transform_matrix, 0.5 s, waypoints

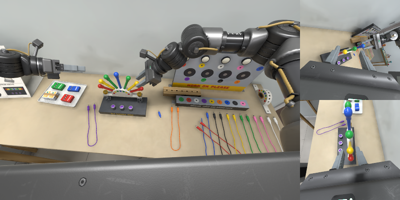R 501 35 207, 8 68 -73, 99 1 12, 34. L 524 281 274, 35 -82 -46, -57 -57 59, 60. Base. Camera 120 -2 640, 54 -2 -84, -4 -100 0
right matrix: -0.092 0.992 0.083 0.501 0.734 0.011 0.680 0.035 0.673 0.124 -0.729 0.207; gripper: 0.034
left matrix: 0.744 -0.572 0.346 0.524 -0.062 -0.575 -0.816 0.281 0.666 0.585 -0.463 0.274; gripper: 0.060
base: 0.000 0.000 0.000

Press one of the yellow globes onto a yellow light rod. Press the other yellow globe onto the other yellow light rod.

right matrix: -0.091 0.992 0.083 0.454 0.733 0.011 0.680 -0.029 0.674 0.123 -0.729 0.260; gripper: 0.063
left matrix: 0.743 -0.573 0.345 0.524 -0.066 -0.575 -0.815 0.307 0.666 0.583 -0.465 0.318
